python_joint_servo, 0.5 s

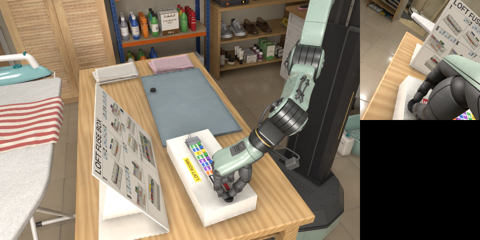R joints -27 46 53 -34 -79 63, 788 249 88, 5 -1 -100, 82 -57 5, 0, tips 17 46 146, 23 67 148, 8 54 76, -13 51 68. Torso joints 686. Base. Camera 1196 628 735, -46 -66 -59, -80 60 -5
arm.servo_j([-0.480, 0.799, 0.932, -0.602, -1.385, 1.095])
arm.gripper.move(0.000)
arm.move_thumb(0.017, 0.046, 0.146)
arm.move_index(0.023, 0.067, 0.148)
arm.move_middle(0.008, 0.054, 0.076)
arm.move_ring(-0.013, 0.051, 0.068)
torso.move(0.686)
base.move(0.000, 0.000, 0.000)

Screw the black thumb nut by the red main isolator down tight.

arm.servo_j([-0.467, 0.773, 0.964, -0.559, -1.344, 0.996])
arm.gripper.move(0.008)
arm.move_thumb(0.020, 0.033, 0.148)
arm.move_index(0.021, 0.079, 0.150)
arm.move_middle(0.008, 0.053, 0.087)
arm.move_ring(-0.013, 0.050, 0.076)
